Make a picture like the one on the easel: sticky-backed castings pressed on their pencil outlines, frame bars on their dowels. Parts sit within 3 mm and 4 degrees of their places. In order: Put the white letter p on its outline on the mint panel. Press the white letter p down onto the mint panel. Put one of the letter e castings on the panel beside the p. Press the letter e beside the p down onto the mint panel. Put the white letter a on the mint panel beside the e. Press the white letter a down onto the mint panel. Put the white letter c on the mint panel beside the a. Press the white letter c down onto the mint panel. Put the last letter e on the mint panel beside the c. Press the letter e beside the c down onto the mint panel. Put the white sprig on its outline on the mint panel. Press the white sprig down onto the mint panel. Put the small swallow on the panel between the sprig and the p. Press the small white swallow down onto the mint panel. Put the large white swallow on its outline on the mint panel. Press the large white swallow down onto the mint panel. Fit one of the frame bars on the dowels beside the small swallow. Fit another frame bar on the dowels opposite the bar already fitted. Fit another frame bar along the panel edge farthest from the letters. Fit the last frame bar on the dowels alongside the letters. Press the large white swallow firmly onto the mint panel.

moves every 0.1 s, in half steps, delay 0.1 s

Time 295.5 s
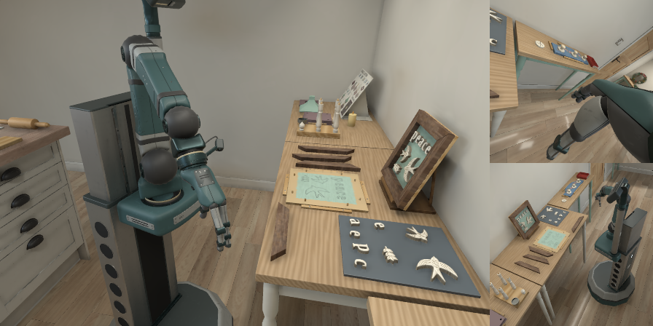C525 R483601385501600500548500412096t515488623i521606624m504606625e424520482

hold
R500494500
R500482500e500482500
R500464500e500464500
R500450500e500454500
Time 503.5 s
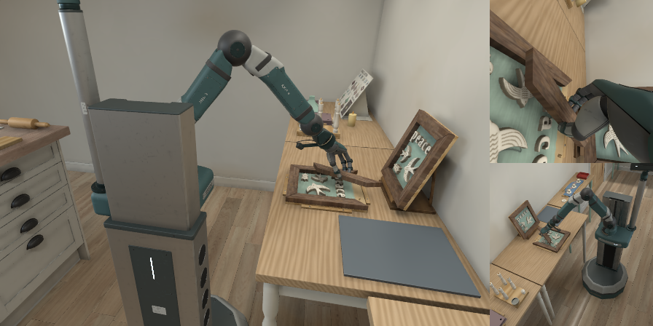C525 R591625496529589466575500566032t516525624i523571625m506573625e493517482

R492500375498524500500
R492500375500524500500
R492498375500524500500
R490498375498524500500
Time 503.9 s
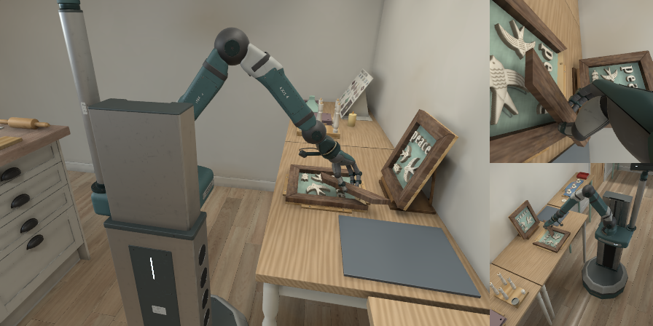C525 R589625472524589462585500553032t516525624i523571625m506573625e491515474

R490498377498524500500
R490500377498524500500
R492500375498524500500
R492500375498524500500
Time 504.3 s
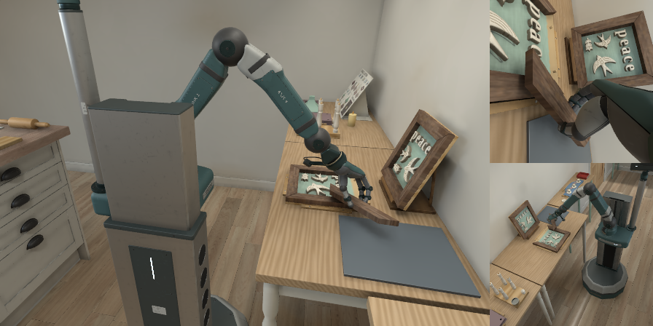C525 R587625448517589458593500538032t515525624i523571625m506573625e490515466

R490500377498522500500
R490498379498522500500
R490498385500520502500
R491500409500516502500
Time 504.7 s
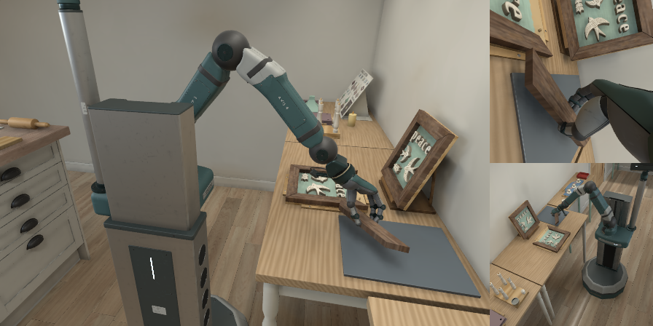C525 R585625423510589455597501523032t515525624i523571625m506573625e491516458

R493500438498510500500
R496498468498506498500
hold
Rt501532488i499485496
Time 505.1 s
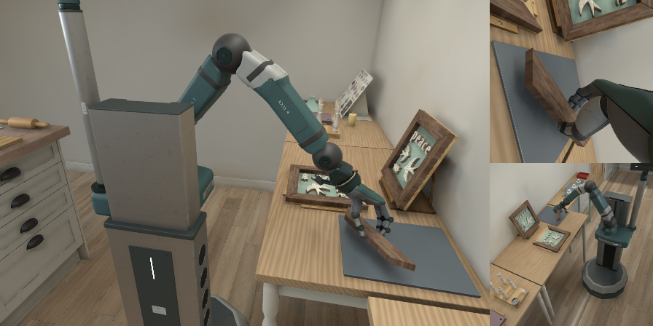C525 R584625412507589455599501516032t515525624i523571625m506573625e491518453

R500500498
hold
B503500500
B509500500
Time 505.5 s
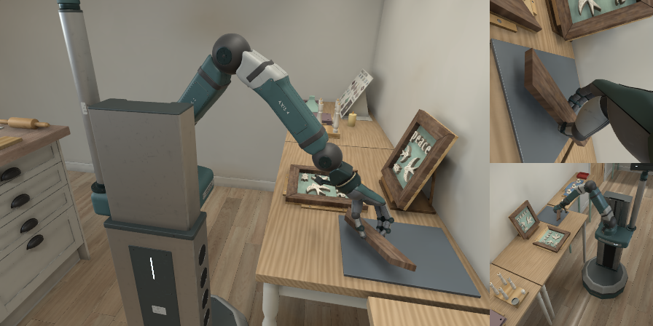C525 R584625412507589454599501516032t515525624i524571625m506573625e491518453

B517500501
B525500501
B532500502
B539500502
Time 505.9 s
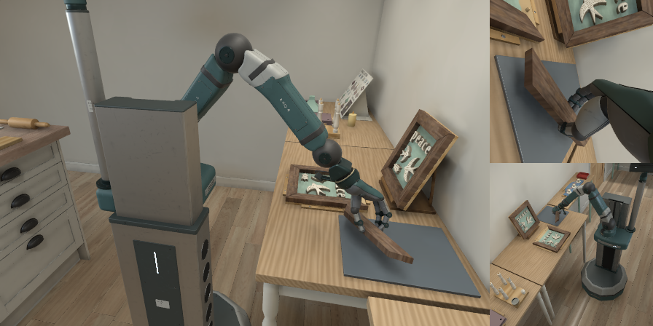C525 R585625420507589455599500516032t515525624i524571625m506573625e493518459

B544500503
B550500503
B556500503
B561500503
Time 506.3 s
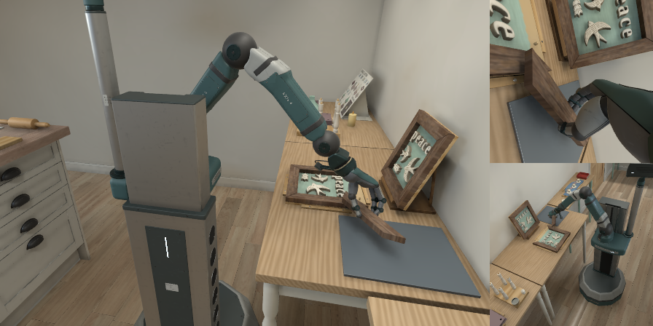C525 R590625439507589455599500517032t515525624i524571625m506573625e496518476

B565500503
B569500504
B573500504
B575500504
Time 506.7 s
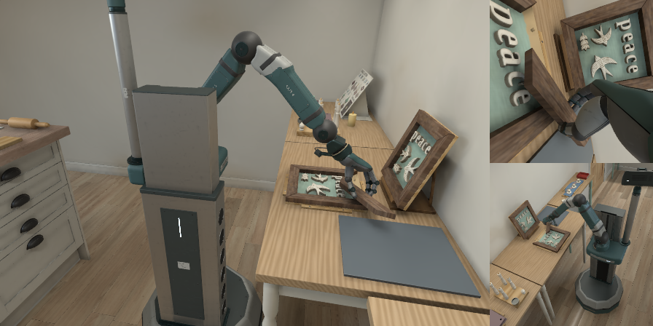C525 R595625467508589455598500518032t515525624i524571625m506573625e502518503

B576500504
B577501504
B577501504
B577500503
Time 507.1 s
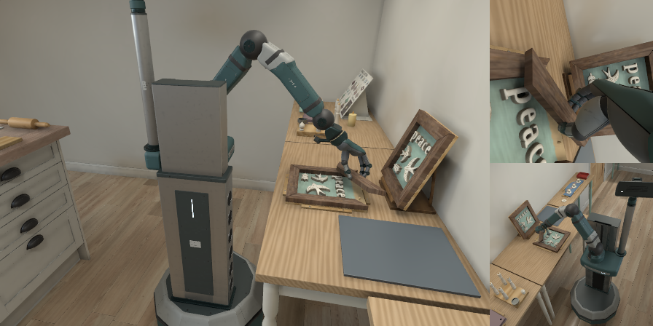C525 R603625504508589455598501519032t515525624i524571625m506573625e509518542

B576500502
B574500503
B571500504
B568500503
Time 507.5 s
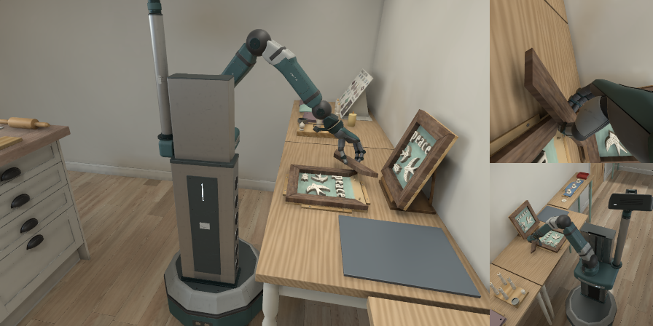C525 R609625534509589455598501520032t515525624i524571625m506573625e515518572

B564500504
B560500504
B555500503
B549500503
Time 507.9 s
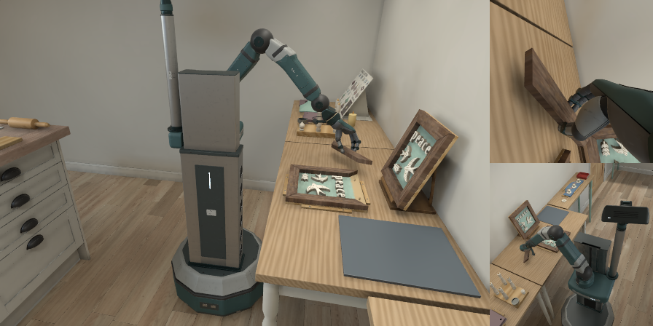C525 R613625560509589455598501521032t515525624i524571625m506573625e519518597

B543500502
B536500502
B530500501
B523500501
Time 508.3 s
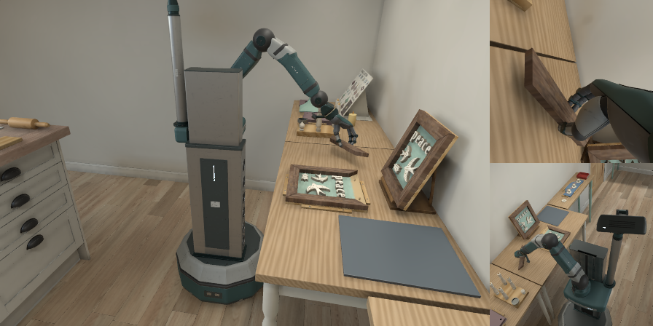C525 R616625576509589455598501521032t515525624i524571625m506573625e522518612

B516500501
B508500500
B502500495
B499500482
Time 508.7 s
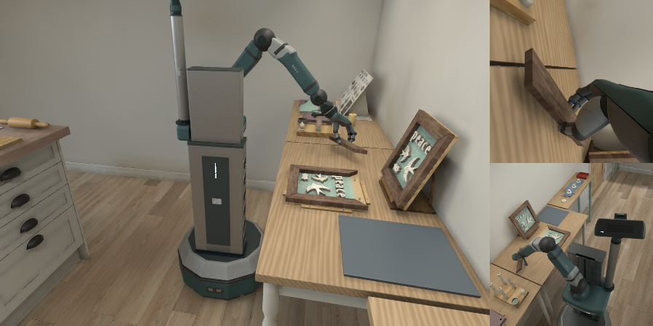C525 R617625581509589455598501521032t515525624i524571625m506573625e523518617

B499500464
R500500500 B500500447
R498500498 B500500435
B500500429
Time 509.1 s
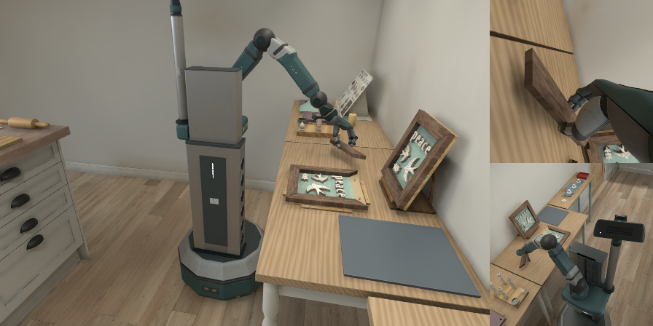C525 R612625565504589454599501511032t515525624i524571625m506573625e522518612

B500500428
B500500432
B500500441
B500500455
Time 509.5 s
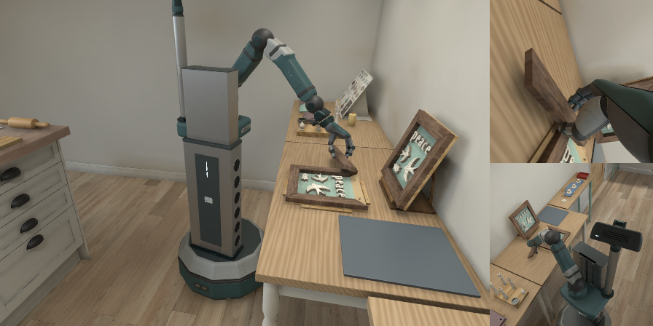C525 R598625538495589454600501491032t515525624i524571625m506573625e520518602

B500500472
R500498502
R502498501
hold
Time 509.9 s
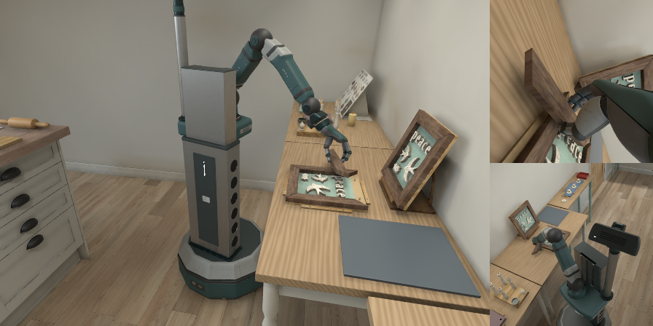C525 R593625530492589455599501484032t515525624i524571625m506573625e518518598

R500500500
hold
hold
R505500482500502500500
R512500459500504500500
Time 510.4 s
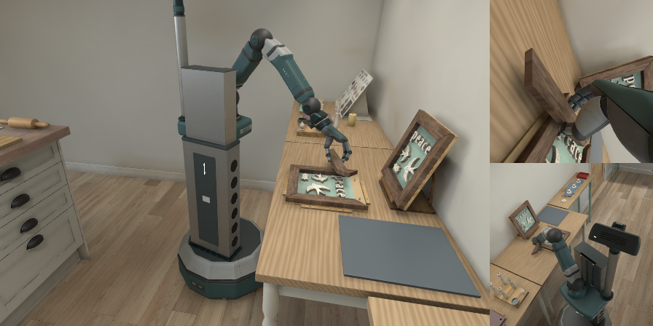C525 R593625530492589455599501484032t515525624i524571625m506573625e518518598

R519500433502508499500
R523500417502510499500
R526498406501510498500
R527498403499510498500
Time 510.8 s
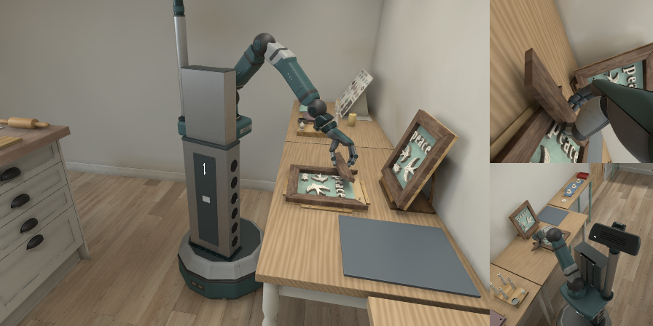C525 R596625518490589456598501479032t515525624i524571625m506573625e522523592

R526500406499510498500
R524500413501510498500
R519500435
R512498455499504498500
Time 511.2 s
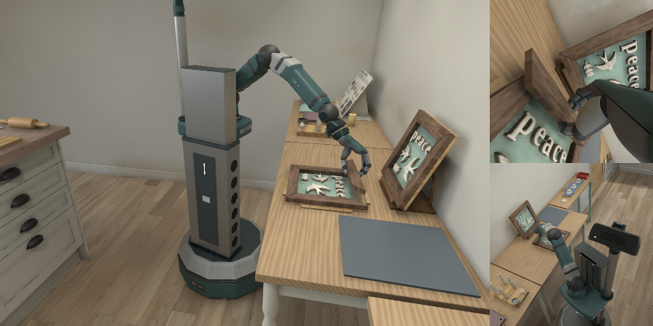C525 R602626499487590458596500472032t515525624i524571625m506573625e526534583

R506498478
hold
hold
hold
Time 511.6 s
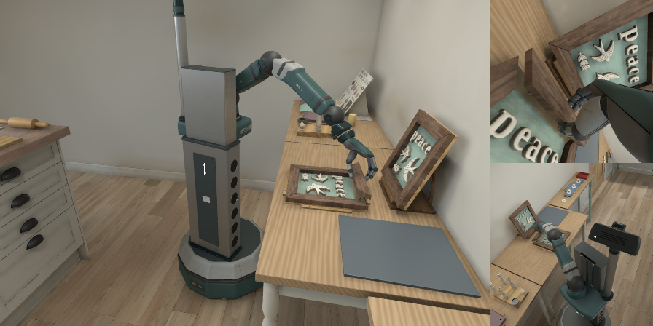C525 R603626493487590458595500470032t515525624i524571625m506573625e528539579

hold
hold
R501500502
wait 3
R500510500502502499500
R502522499
R502528499501502498500
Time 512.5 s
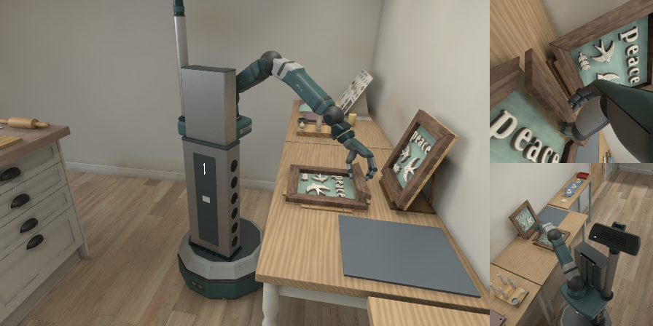C525 R603627494487590459595500470032t515525624i524571625m506573625e528540579

R502524499
R500516500
hold
hold
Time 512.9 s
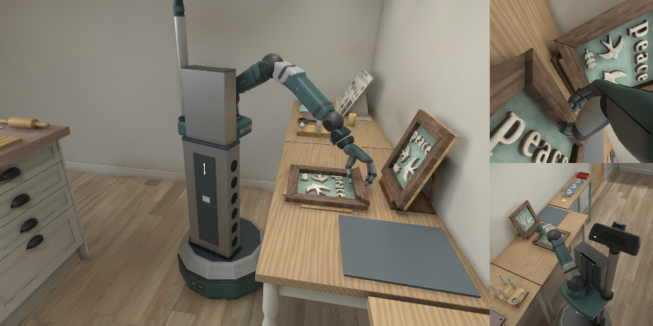C525 R604631493488590459595499469032t515525624i524571625m506573625e529541578

hold
hold
R498506501
R496512501
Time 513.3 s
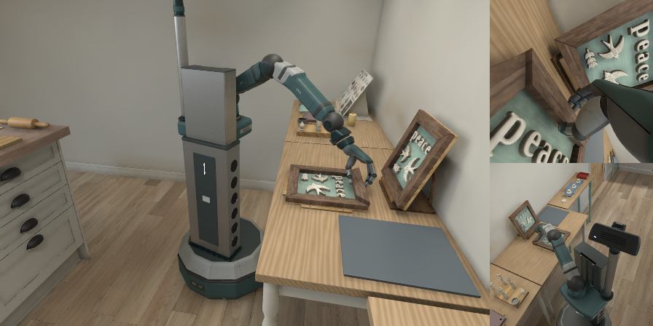C525 R604631493488590459595499469032t515525624i524571625m506573625e529541578

R496518501
R498520501
R499516502
hold
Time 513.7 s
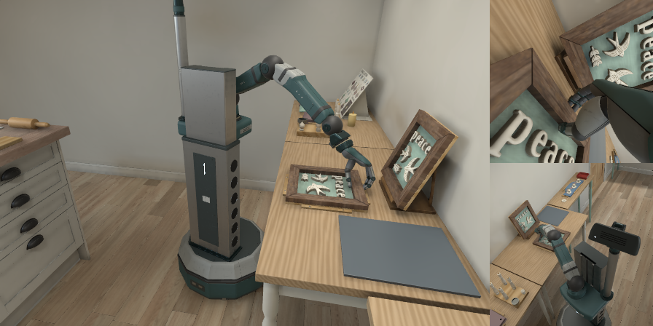C525 R603635493488590459595499469032t515525624i524571625m506573625e529542577

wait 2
Rt501517496i499493499m500489497
Rt501500500i500499500m500499500
Rt500498500i500502500m500502500
Rt500496500i500504500m500504500
Ri500504500
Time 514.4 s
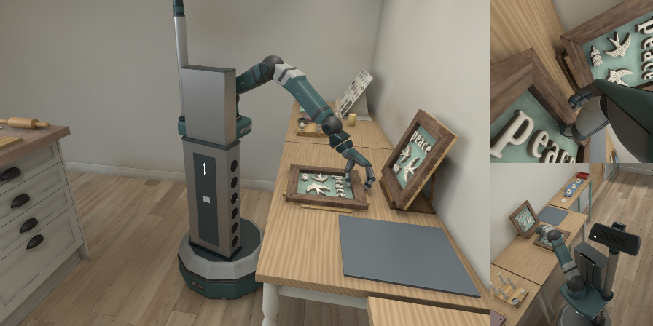C525 R603635493488590459595499469036t515523624i523573625m506575626e529543577

Rm500502500
Rm500500499
Rt500499500i500502500m500499500
hold
Rm500499500
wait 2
R500496500
R500490500i501500500
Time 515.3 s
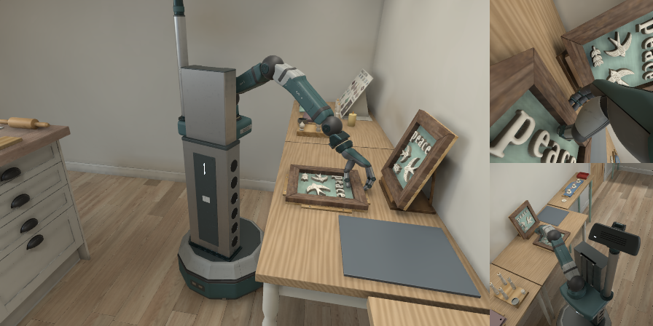C525 R603635494488590459595499469041t515520624i523577625m506576625e529543577

R500472500i500498500
R498456501502502499500i500497500
R489448511503504497500t500498500i500498500
R476452525507508496500t500492500i500506500m500506500
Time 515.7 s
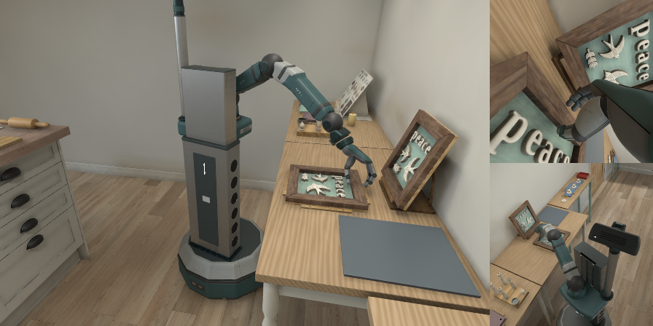C525 R603629494488591460595499468041t515520624i523575625m506576625e528538579

R456456545511514493500t500482500i500517500m500516500
R440458562516520491500
R428458576518524489500
R423456581520526488500
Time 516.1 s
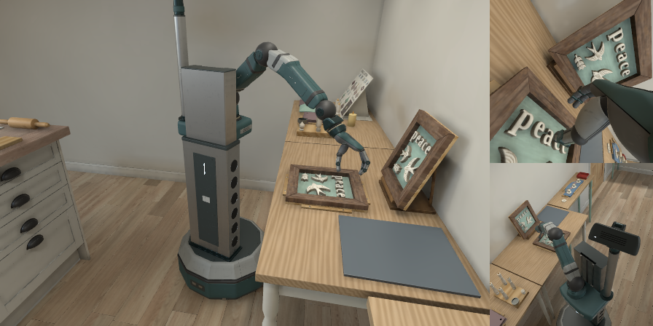C525 R595621502489594466592497460068t515506624i524588625m506589625e522528585

R421454582520526488500
R419454583522528490500
R420456584522528490500
R420456584520528490500
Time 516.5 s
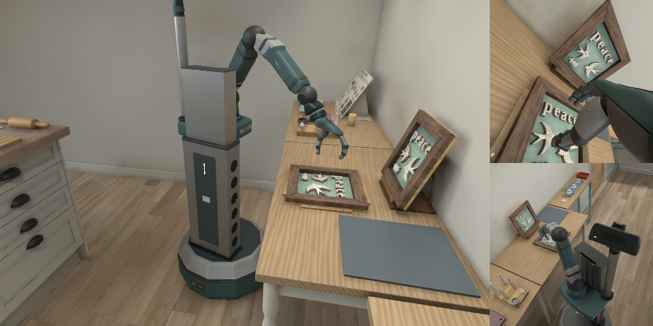C525 R578611522493598483581496441075t515501624i524591625m506592625e506511602

R422458580520528490500
R429462574518526491500
R447472554513520494500
R465480537510512497500
